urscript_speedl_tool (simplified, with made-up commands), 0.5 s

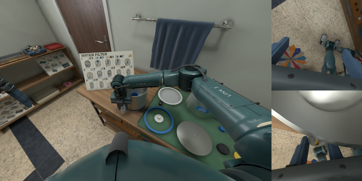R -80 488 337, 0 100 1, 100 0 -6, 34. L -439 260 181, 0 100 1, 95 0 31, 110. Base. Head -8 45. Camera 564, 0 70 71, 100 0 0

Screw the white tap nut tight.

right: speedl(in_tool([-0.001, 0.000, 0.000, 0.00, 0.00, 1.91]), a=5)
right: rq_move(185)
left: speedl(in_tool([0.000, 0.000, 0.000, 0.00, 0.00, 0.00]), a=5)
left: rq_move(0)
set_base([0.000, 0.000, 0.000])
set_head([0.00, 0.00])
